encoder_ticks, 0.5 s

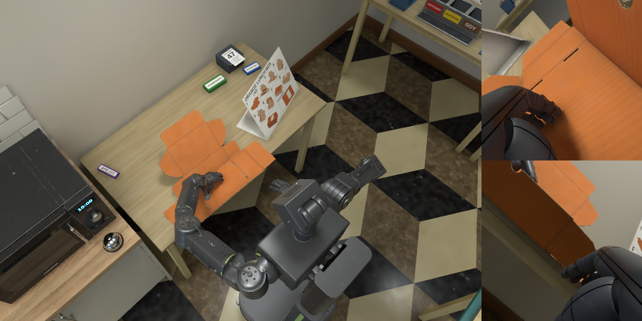R joints -9 65 -63 131 -56 -64 105, 318 -219 782, 48 2 -88, 88 2 48, 81, tips 20 -4 105, 17 87 105, 4 91 105, -11 94 101, -25 90 84. L joints 78 11 -114 57 -44 37 112, 553 -34 793, 1 -3 -100, -5 100 -3, 81, tips 12 10 103, 18 -89 104, 4 -89 105, -11 -90 102, -23 -87 86. Torso joints 720. Base. Camera -106 399 2437, 36 -33 -87, -70 -71 -2
1945,2791,1336,3539,1411,1324,3237,81,20,-4,105,17,87,105,4,91,105,-11,94,101,-25,90,84,2935,2169,746,2698,1544,2467,3324,81,12,10,103,18,-89,104,4,-89,105,-11,-90,102,-23,-87,86,720,0,0,2048

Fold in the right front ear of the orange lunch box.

1947,2791,1336,3540,1414,1324,3235,81,13,-11,103,17,89,104,4,90,105,-10,90,102,-23,87,87,2955,2195,703,2762,1525,2413,3389,72,13,7,104,18,-89,104,4,-78,107,-11,-90,102,-23,-88,86,719,0,0,2048
